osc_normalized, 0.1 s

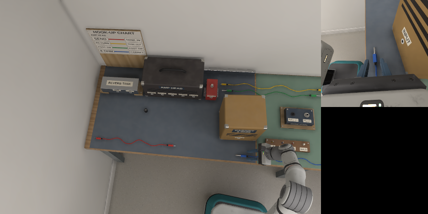R 451 66 41, -6 66 -75, 100 9 0, 32. Base. Camera 105 351 1609, 32 16 -93, 21 -97 -10

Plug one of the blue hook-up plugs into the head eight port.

[-0.001, 0.022, -0.028, 0.000, 0.000, 0.000, 0.42, 0.000, 0.000, 0.000]
